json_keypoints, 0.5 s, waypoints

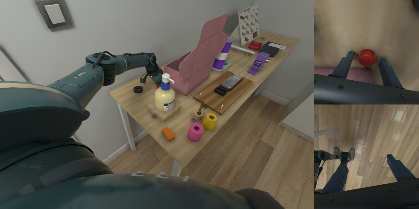R 388 -341 228, -1 0 -100, 28 -96 0, 84. L 644 417 16, 32 -13 -94, 39 92 1, 56. Base. Head 35 46. Camera 95 47 533, 57 40 -72, 58 -81 0
{"right": {"points": [388.8, -340.7, 347.8, 373.4, -291.1, 227.9, 401.9, -390.6, 227.7]}, "left": {"points": [606.2, 432.0, 129.1, 658.8, 451.7, 16.5, 629.2, 382.0, 15.9]}, "base": [0.0, 0.0, 0.000], "head": [0.619, 0.800]}

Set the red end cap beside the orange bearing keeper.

{"right": {"points": [388.8, -340.7, 347.7, 373.4, -291.1, 227.8, 402.0, -390.7, 227.7]}, "left": {"points": [606.2, 432.0, 129.4, 649.1, 428.9, 16.6, 638.9, 404.9, 16.4]}, "base": [0.0, 0.2, 0.000], "head": [0.617, 0.799]}
